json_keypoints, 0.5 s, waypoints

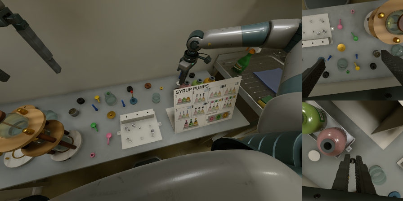R 550 -340 989, 0 1 -100, -54 84 1, 13. L 455 258 1280, 0 0 -100, 0 100 0, 128. Base. Head -15 55. Camera 125 -19 1489, 55 -15 -82, -26 -97 0
{"right": {"points": [549.5, -340.4, 1108.9, 558.4, -353.3, 988.8, 540.7, -325.9, 989.0]}, "left": {"points": [454.8, 258.5, 1400.4, 454.5, 332.5, 1280.4, 454.7, 184.5, 1280.4]}, "base": [0.0, 0.0, 0.000], "head": [-0.263, 0.961]}

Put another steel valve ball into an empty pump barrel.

{"right": {"points": [565.5, -474.8, 1106.3, 569.0, -489.8, 986.3, 562.6, -460.8, 986.2]}, "left": {"points": [455.0, 258.0, 1400.4, 454.6, 331.9, 1280.4, 454.9, 183.9, 1280.4]}, "base": [-0.2, 0.0, 0.000], "head": [-0.264, 0.961]}
